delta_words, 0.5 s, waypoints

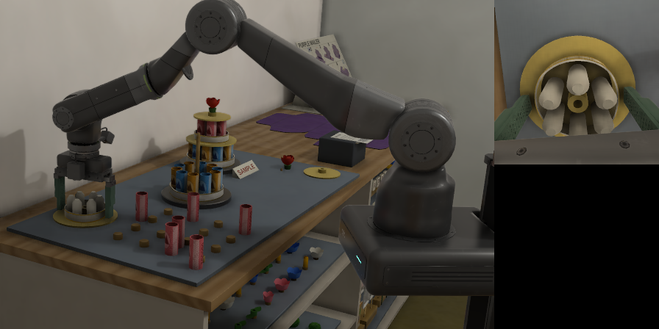R -330 565 1534, 0 100 0, 95 0 -32, 110. Base. Camera 595, 1 28 96, 100 -5 0

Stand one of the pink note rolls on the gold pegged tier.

R up 28
